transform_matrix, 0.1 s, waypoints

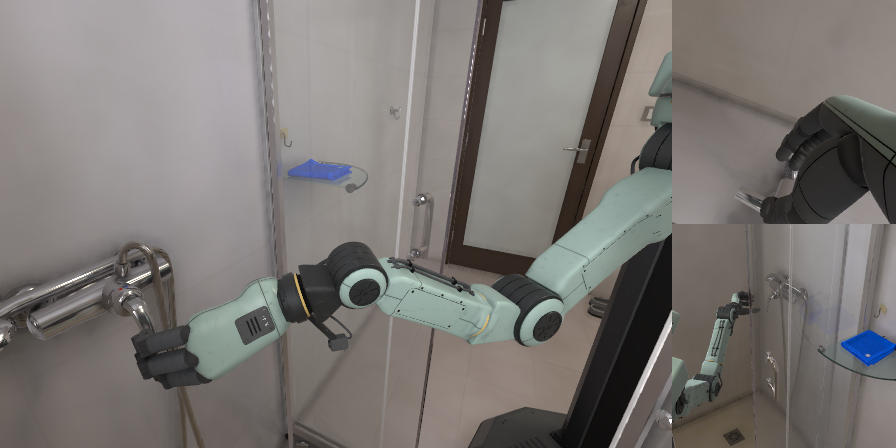R 955 -48 971, 67 -65 -36, 69 72 0, 46, tips 19 24 149, 27 89 150, 5 88 150, -16 89 145. Camera 858 352 1284, -28 -89 -35, -95 30 1
matrix: -0.257 0.694 0.672 0.955 0.251 0.720 -0.647 -0.048 -0.933 0.003 -0.359 0.971; gripper: 0.046; thumb: 0.019 0.024 0.149; index: 0.027 0.089 0.150; middle: 0.005 0.088 0.150; ring: -0.016 0.089 0.145

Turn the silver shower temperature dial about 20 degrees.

matrix: -0.258 0.694 0.672 0.961 0.251 0.720 -0.647 -0.060 -0.933 0.002 -0.360 0.961; gripper: 0.036; thumb: 0.019 0.030 0.149; index: 0.027 0.083 0.150; middle: 0.005 0.083 0.150; ring: -0.016 0.084 0.145
